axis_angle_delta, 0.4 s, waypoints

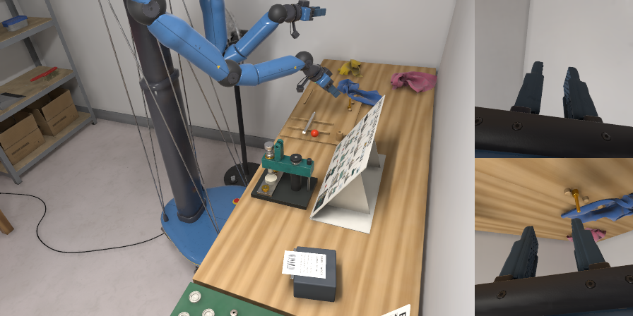R 541 296 940, 46 45 -77, -71 71 -1, 43. L 427 477 1213, 56 81 -18, -82 57 0, 28. Base. Camera 818 -1125 1717, -38 69 -61, 91 41 -10

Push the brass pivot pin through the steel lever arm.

right position: 0.0 0.0 0.0
left position: 0.0 0.0 0.0
base: 4.1 9.1 0.0
